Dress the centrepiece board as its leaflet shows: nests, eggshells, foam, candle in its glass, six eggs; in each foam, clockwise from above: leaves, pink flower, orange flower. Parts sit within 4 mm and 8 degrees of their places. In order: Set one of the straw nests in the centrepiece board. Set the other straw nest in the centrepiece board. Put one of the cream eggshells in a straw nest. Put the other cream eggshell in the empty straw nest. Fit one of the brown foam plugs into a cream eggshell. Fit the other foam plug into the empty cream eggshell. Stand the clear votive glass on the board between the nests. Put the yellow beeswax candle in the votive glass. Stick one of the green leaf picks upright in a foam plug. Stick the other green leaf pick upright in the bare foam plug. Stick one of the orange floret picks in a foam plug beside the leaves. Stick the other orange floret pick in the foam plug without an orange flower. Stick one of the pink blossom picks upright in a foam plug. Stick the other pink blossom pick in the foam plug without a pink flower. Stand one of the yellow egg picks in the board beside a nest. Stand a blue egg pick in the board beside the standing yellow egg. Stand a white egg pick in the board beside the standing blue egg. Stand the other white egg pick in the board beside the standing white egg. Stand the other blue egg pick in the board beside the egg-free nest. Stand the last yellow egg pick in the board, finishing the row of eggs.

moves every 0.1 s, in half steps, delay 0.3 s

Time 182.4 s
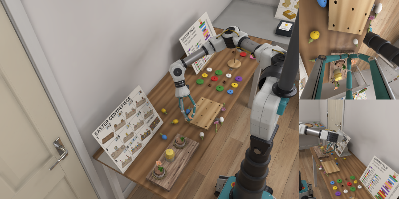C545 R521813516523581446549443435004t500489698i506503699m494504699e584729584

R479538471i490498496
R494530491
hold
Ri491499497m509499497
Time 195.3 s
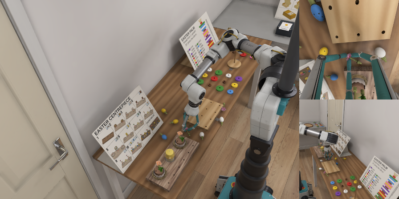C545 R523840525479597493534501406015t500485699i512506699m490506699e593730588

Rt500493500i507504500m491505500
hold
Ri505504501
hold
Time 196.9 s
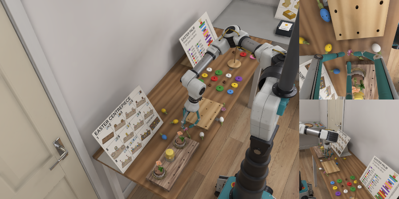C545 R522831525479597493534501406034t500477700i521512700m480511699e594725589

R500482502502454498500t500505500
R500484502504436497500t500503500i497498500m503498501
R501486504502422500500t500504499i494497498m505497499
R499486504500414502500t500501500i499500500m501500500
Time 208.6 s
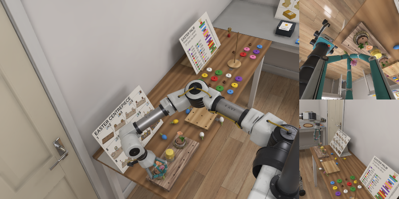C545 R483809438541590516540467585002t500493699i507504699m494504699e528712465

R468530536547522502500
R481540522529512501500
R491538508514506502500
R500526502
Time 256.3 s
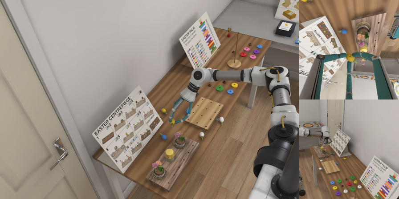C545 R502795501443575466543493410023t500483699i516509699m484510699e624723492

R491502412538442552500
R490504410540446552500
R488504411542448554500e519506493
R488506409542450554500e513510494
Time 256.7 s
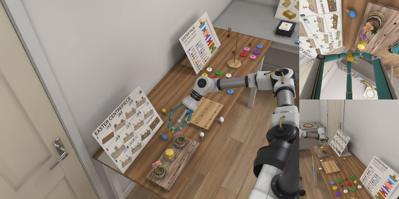C545 R500794487436566460567523430023t500483699i516509699m484510699e630725490

R488508409542454556500e513520492
R490514406542456556500e514530489
R489518404544460555500e510534490
R487524405544462555500
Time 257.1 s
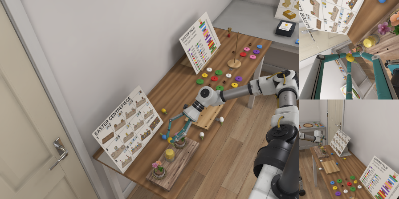C545 R497795469429553454569565467023t500483699i516509699m484510699e632727488

R487534405544466555500
R488548407544470555500
R489566413544474553500
R490582422541476550500
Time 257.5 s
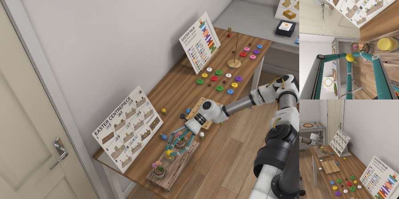C545 R494800452424541450546589502023t500483699i516509699m484510699e633734487

R494592440536482542500
R496592456531486535500
R497580474520492523500
R500562488
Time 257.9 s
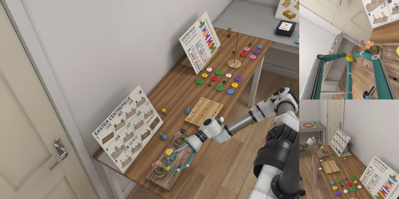C545 R492814439421530447517594528023t500483699i516509699m484510699e632752480

R499536496505498503500
hold
hold
hold
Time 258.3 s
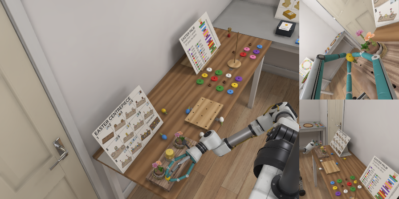C545 R492824437420528447509593535023t500483699i516509699m484510699e631764474

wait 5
R500498498
hold
R500500498
hold
R500498498
hold
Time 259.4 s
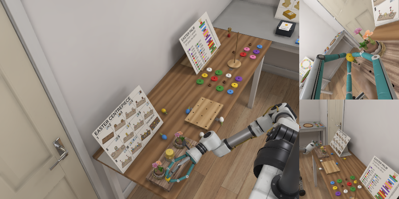C545 R492824437420528447509593535023t500483699i516509699m484510699e631764474

hold
R504502501
R507506503498500502500
R507508503
R502508500
R497508496
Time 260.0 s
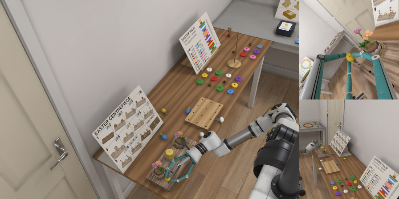C545 R493825438420528447509593535023t500483699i516509699m484510699e631764474

R497510492
R497510492
R499510496
R502510498i489496496m511496497e496500501
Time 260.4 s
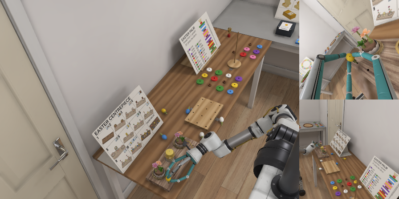C545 R493827438420527447508594534023t500483699i516509699m484510699e631766473

R502510498
R500508498
R500506498
R500502498
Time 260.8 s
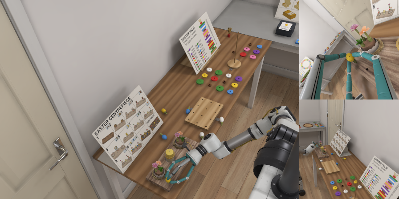C545 R493829438420527447508594534023t500483699i516509699m484510699e630766473

hold
hold
Rt500503499i494497498m505498498
Rt500501500i500501500m500500501
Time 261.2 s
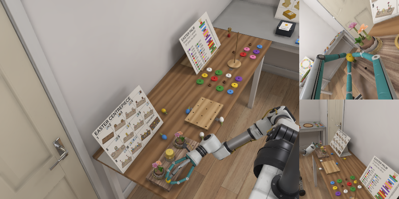C545 R492830438420527447508594534023t500483699i516509699m484510699e630767472

Rt500499500i501501500m499501500
Rt500499500i501501500m499501500
Rt500498500i502501500m498501500
Rt500497500i502502500m498502500
Rt500490500i507504500m493504500
hold
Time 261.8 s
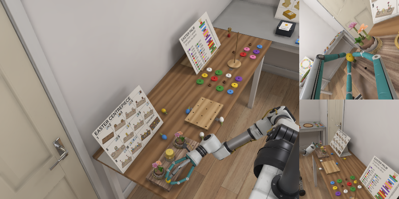C545 R492830438420527447508594534028t500481700i518510699m482511700e630767472

hold
Ri502501500
R506496499
R514490502
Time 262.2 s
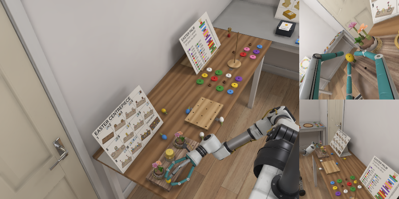C545 R492830438420527447508594534044t500471700i524514699m476515700e630767472

R526484508
R534476510
R535474512
R528474511
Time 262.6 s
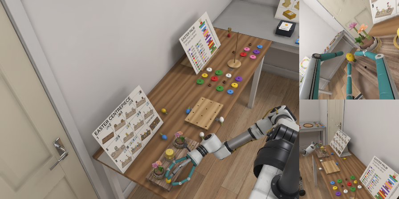C545 R494829438420527447508594534045t500471700i525514699m475515700e631765473

R519482507
hold
R504494497
hold
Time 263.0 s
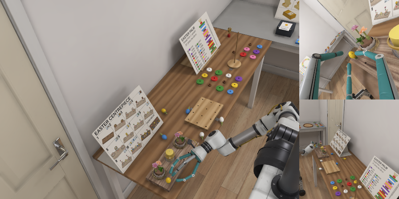C545 R500825441420527447508594534045t500471700i525514699m475515700e636760474

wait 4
R500480500502500500500t500501500i499500500m501499500
R501460506506500499500t500506499i494497499m506496499
R498430521516496497500t500503500i498499500m502498500
R494410536528492495500t500503499i497498499m503498499
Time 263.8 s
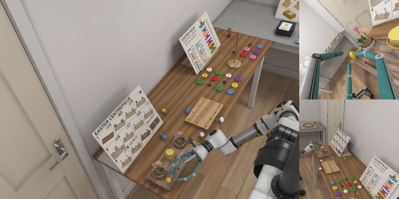C545 R500823441420527447508593535044t500471700i525514699m476514700e637760474

R487400555541486493500t500499500i501500500m499500500
R486406571549484491500
R483424586557478490500t500500501i501501501
R482444595559474488500
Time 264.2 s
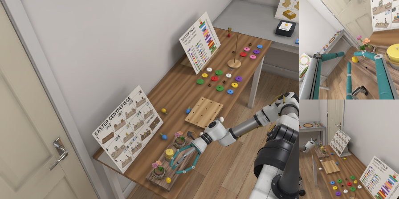C545 R499809449424539449509585552037t500475699i521512699m479512699e637746481

R481462599560470485500
R481474601562466483500
R481482601562462481500
R479484601559458477500
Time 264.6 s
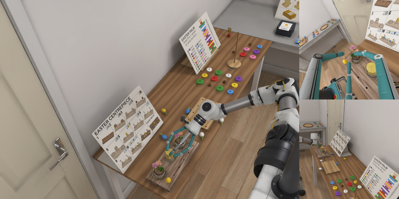C545 R497801466435562456503560580038t500475700i522513699m478512699e631734487

R479490599555456476500e405490525
R479494597552454475500
R478502595550452475500
R478508595548450473500
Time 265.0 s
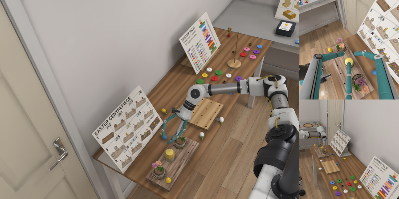C545 R495801483452581466489533594038t500475700i522513699m478512699e617733492

R478520593542448472500
R479534591537450469500
R480558581533452470500
R484580568529454470500
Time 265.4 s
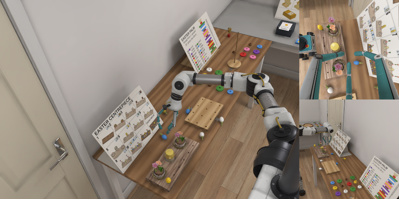C545 R492804502474594480463510592038t500475700i522513699m478512699e597731494

R488592549524462475500
R491592532519470480500
R497578515512482488500
R501560504507490493500
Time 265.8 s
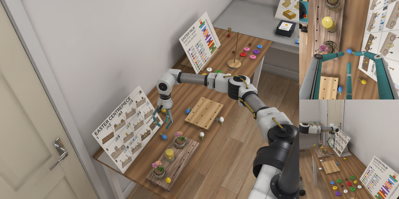C545 R490817516496600492439504579038t500475700i522513699m478512699e577732492

R502534500
hold
hold
R501498496
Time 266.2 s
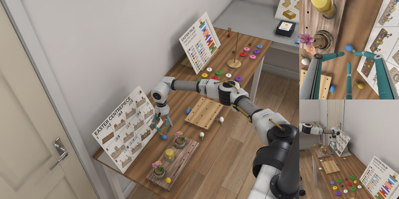C545 R490829519503600497432504573038t500475700i522513699m478512699e570736489

hold
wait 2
R497508484
R495522472500502500500
R494534467
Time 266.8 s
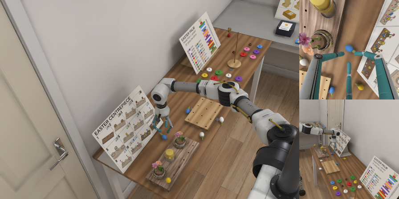C545 R490830519502600497432504574038t500475700i522513699m478512699e570736489

R495536470500502500500
R497534480
R498532488
R501524494
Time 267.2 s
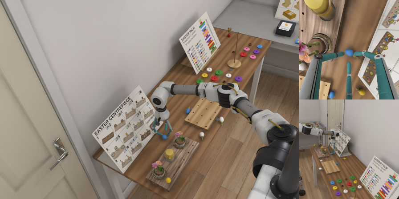C545 R489835515502600497433504574038t500475700i522513699m478512699e569739488

R501516496
R502508498
R502502498
hold
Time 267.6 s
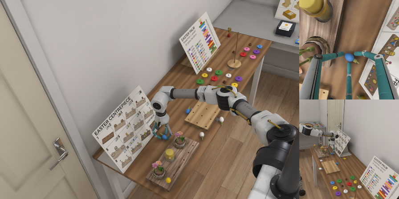C545 R489840513502600497433504574038t500475700i522513699m478512699e568741487

hold
Rt500504500i498498500m502499501
Rt500506500i496497500m503498501
Rt500506500i496497500m504498500
Rt500506500i496498500m505497500
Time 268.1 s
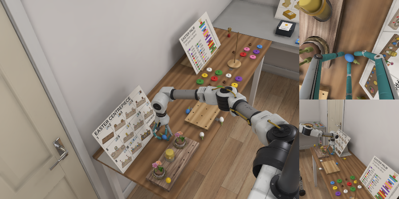C545 R489841514502600497433504574037t500476700i522513699m478512699e568742487

Rt500506500i496498500m505497500
Rt500502500i499500500m501500500
Rt500504498i495497498m505498498
Rt500508497i489494497m510494496
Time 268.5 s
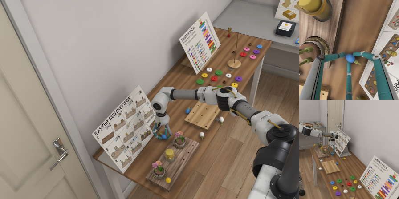C545 R489841514502600497433504574023t500485700i517510700m484509700e568742487

Ri490494497m510494497
hold
Rt500503500i497498500m503498500
Rt500496503i504502503m496503503
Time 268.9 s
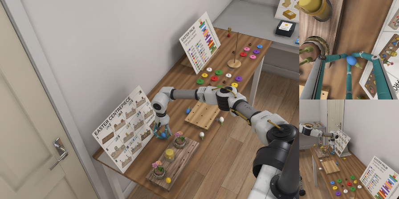C545 R489841514502600497433504574006t500492697i509505697m492505697e568742487

Rt500499502i501501503m499501503
Rt500501502i499500502m500500502
Rt500505500m503498500
Rt500505500i496497500m504497500
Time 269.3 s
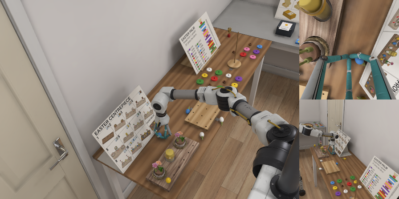C545 R489841514502600497433504574008t500490699i509505699m491505699e568742487

R502494498t500504500i496497500m504498500
R502482498i496497500m504498500
R499466496502504502500t500505498i494496498m505497498
R497458492502520502500t500507498i493496497m507496497
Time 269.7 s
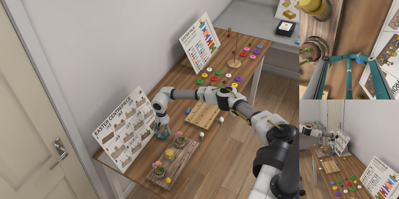C545 R489841514502600497433504574000t500495700i506503700m494504700e568742487

R494460489502538500500
R489470486500554500500t500507498i493496497
R487482482500566500500
R486492480500572500500
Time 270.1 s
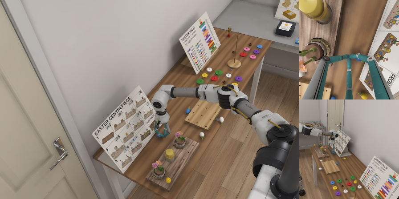C545 R488834513502600498445503583000t500496700i505504700m495504700e570739488

R488500478500574500500
R488506480500574500500
R489512482500574500500
R492516487500568500500t500506497
